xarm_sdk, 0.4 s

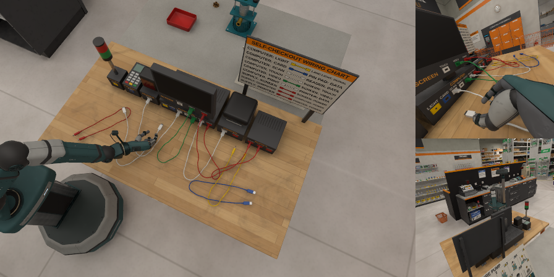R 453 557 898, -4 87 -49, 100 4 0, 15, tips 15 25 124, 15 68 125, 6 43 74. Base. Camera 901 252 2088, -15 31 -94, 91 42 0
arm.set_servo_cartesian([452.6, 557.4, 898.3, 179.7, -60.9, 92.8])
arm.set_gripper_position(135)
arm.move_thumb(14.7, 25.5, 124.0)
arm.move_index(14.9, 68.2, 125.1)
arm.move_middle(6.1, 43.3, 73.7)
base.move(0.0, 0.0, 0.0)

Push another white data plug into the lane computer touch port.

arm.set_servo_cartesian([459.6, 561.1, 899.0, 179.8, -60.9, 92.3])
arm.move_thumb(14.6, 25.4, 124.0)
arm.move_index(14.7, 68.4, 125.1)
arm.move_middle(6.0, 43.3, 73.9)
base.move(0.1, 0.0, 0.0)
